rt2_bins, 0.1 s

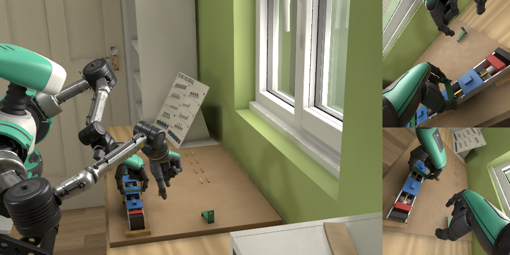R 523 -205 139, 16 -4 -99, 26 97 0, 41, tips 15 9 125, 15 85 126, 6 44 74, -10 40 66, -21 39 59. L 439 -69 86, 3 10 -99, -100 2 -2, 32, tips 16 -13 124, 16 -75 125, 6 -45 62, -11 -43 56, -22 -42 51. Base. Camera 396 -1399 686, 16 94 -30, 98 -18 -4

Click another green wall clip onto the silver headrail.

0 128 128 128 128 128 128 147 128 128 128 128 128 128 128 128 128 128 128 128 128 128 128 128 127 127 132 129 128 209 128 128 128 128 128 128 128 128 128 128 128 128 128 128 128 128 128 128
